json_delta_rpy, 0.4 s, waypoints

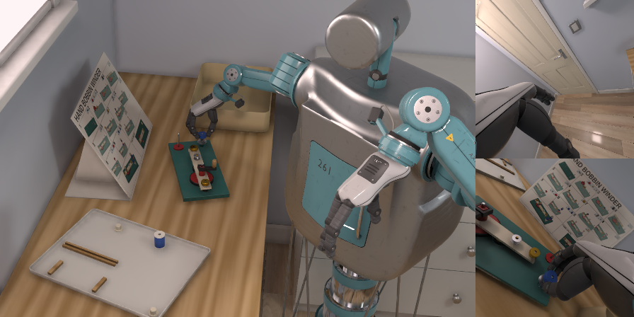R -15 -672 63, 0 0 -100, 82 -57 -1, 21, tips 15 29 124, 24 64 125, 6 65 125. L 426 266 504, 0 0 -100, -100 0 0, 96, tips 15 12 123, 21 -106 124, 4 -106 125. Base. Camera 1133 766 1188, -56 -62 -55, -76 65 5

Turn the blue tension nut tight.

{"right": {"position": {"x": 1.1, "y": 0.4, "z": 2.1}, "rotation": {"roll": -0.5, "pitch": -0.4, "yaw": -43.0}, "grip": 0.07, "thumb": {"thumb_x": 1.2, "thumb_y": 12.2, "thumb_z": -3.6}, "index": {"index_x": -1.1, "index_y": -6.3, "index_z": -1.7}, "middle": {"middle_x": -0.4, "middle_y": -8.1, "middle_z": -2.5}}, "left": {"position": {"x": 0.1, "y": 0.2, "z": -0.2}}, "base": {"forward": -0.1, "left": 0.0, "turn_left": 0.0}}
